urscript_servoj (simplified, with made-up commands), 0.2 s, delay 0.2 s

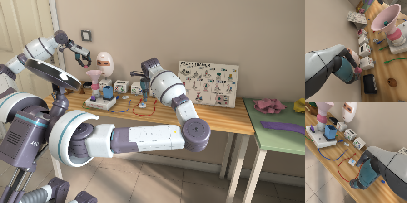R joints 142 67 -68 123 94 -79 25, 658 -216 144, 0 0 -100, 82 57 0, 36, tips 21 19 153, 21 97 155, 9 54 93. L joints -29 111 105 104 99 -74 -21, 765 356 221, 31 16 -94, -59 81 -6, 8, tips 21 -39 153, 23 -80 154, 9 -56 79. Torso joints 144. Base. Camera -417 -834 722, 79 41 -44, 47 -88 3
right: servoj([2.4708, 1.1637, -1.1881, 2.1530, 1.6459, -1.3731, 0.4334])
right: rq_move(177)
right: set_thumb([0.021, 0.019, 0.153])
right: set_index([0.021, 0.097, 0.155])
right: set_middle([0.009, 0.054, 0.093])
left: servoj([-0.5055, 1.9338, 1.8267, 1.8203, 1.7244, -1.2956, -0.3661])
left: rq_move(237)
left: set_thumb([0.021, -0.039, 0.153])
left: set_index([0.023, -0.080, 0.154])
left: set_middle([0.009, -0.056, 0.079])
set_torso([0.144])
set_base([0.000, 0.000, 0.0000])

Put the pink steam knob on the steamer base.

right: servoj([2.4718, 1.1634, -1.1874, 2.1525, 1.6464, -1.3734, 0.4334])
right: rq_move(176)
right: set_middle([0.009, 0.054, 0.092])
left: servoj([-0.4312, 2.0176, 1.8517, 1.9261, 1.7321, -1.3473, -0.1777])
left: rq_move(255)
left: set_thumb([0.022, -0.050, 0.150])
left: set_index([0.024, -0.070, 0.152])
